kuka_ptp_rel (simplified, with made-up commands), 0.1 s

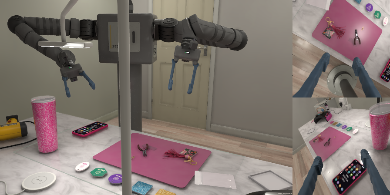R joints 103 58 -139 142 -7 -44 -53, 449 -103 195, 64 62 -46, 60 -77 -21, 100. L joints 60 73 -54 120 -130 98 18, 495 345 231, 30 -14 -94, 5 -99 16, 61. Camera 1478 416 446, -95 -20 -25, -21 98 0

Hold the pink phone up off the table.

R: PTP_REL {A1 -4.14, A2 -2.39, A3 4.31, A4 -0.13, A5 6.94, A6 -7.35, A7 1.21}
L: PTP_REL {A1 -0.50, A2 -0.93, A3 -0.79, A4 -2.51, A5 -0.01, A6 -1.10, A7 -3.09}
